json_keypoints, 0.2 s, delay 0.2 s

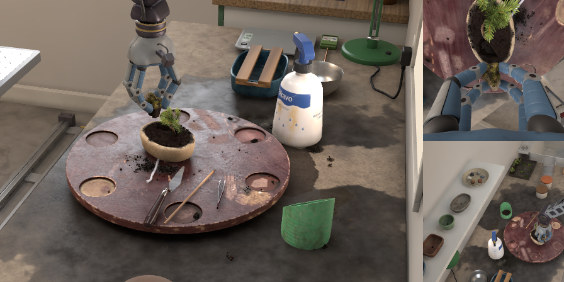R 763 -64 122, 0 -1 -100, -73 -68 0, 16, tips 19 -17 146, 18 15 146, -18 16 146, -18 -11 146. Camera 1167 -1310 786, -19 84 -50, 97 23 2
{"arm": {"points": [763.1, -63.5, 241.6, 776.4, -51.8, 121.5, 749.9, -76.4, 121.7], "thumb": [19.0, -16.9, 146.0], "index": [18.4, 15.1, 145.7], "middle": [-18.4, 15.6, 145.6], "ring": [-18.4, -10.8, 145.6]}}

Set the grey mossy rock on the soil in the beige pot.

{"arm": {"points": [772.7, -80.9, 240.8, 779.1, -72.8, 120.8, 766.5, -90.2, 120.9], "thumb": [18.8, -5.4, 141.8], "index": [18.4, -1.9, 138.7], "middle": [-18.4, -2.0, 138.7], "ring": [-18.4, 7.0, 137.6]}}
